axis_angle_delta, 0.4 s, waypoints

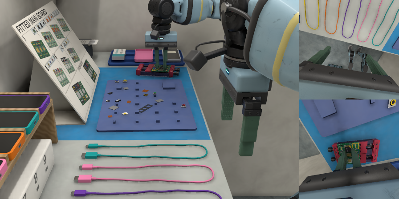R 486 -441 38, -1 0 -100, 100 -9 -1, 16. L 404 226 142, 0 0 -100, 0 -100 0, 110. Base. Camera 572 722 426, -3 -91 -41, -100 4 0

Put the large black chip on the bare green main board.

right position: 0.0 0.0 -0.1; gripper: 3.1
